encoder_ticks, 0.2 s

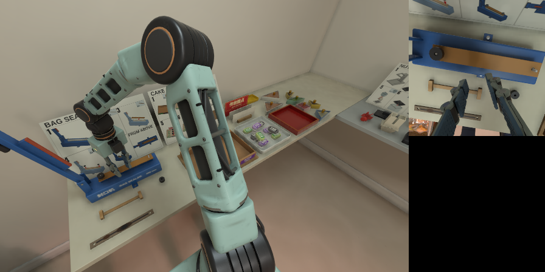R joints 13 35 40 100 -26 53 12, 510 150 125, 1 2 -100, 43 -90 -1, 36. Torso joints 351. Base. Camera -10 91 673, 62 -40 -68, -54 -84 0
2196,2449,2502,3189,1748,2652,2187,36,351,0,0,2048

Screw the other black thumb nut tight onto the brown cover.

2331,2427,2578,3280,1706,2626,1919,36,350,0,0,2048
